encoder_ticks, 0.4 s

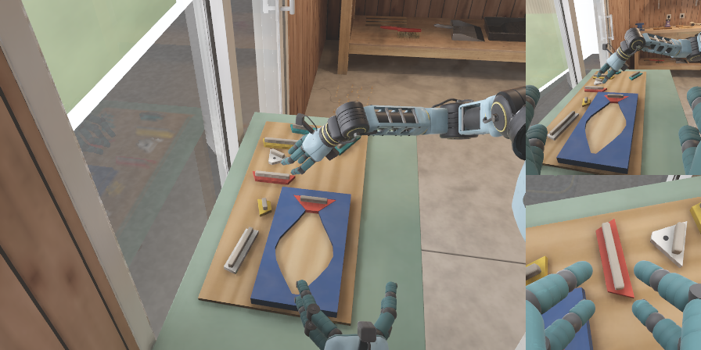R joints -9 51 12 118 -153 76 -46, 494 -470 95, 59 -32 -74, -48 -88 -1, 32, tips 19 -24 131, 19 24 131, -19 24 131, -19 -24 131. L joints 33 17 -3 91 -74 93 -152, 489 83 276, -8 -99 -7, -99 9 -8, 112, tips 19 66 131, 19 -66 131, -19 -66 131, -19 66 131. Torso joints 687. Base. Camera 612 470 866, -3 -76 -65, -100 8 -5
1943,2631,2184,3390,302,2908,1521,32,19,-24,131,19,24,131,-19,24,131,-19,-24,131,2419,2239,2012,3089,1205,3104,322,112,19,66,131,19,-66,131,-19,-66,131,-19,66,131,687,0,0,2048

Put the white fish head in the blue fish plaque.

2063,2653,2129,3149,256,2813,1547,32,19,-24,131,19,24,131,-19,24,131,-19,-24,131,2419,2239,2012,3089,1205,3104,321,112,19,66,131,19,-66,131,-19,-66,131,-19,66,131,688,0,0,2048
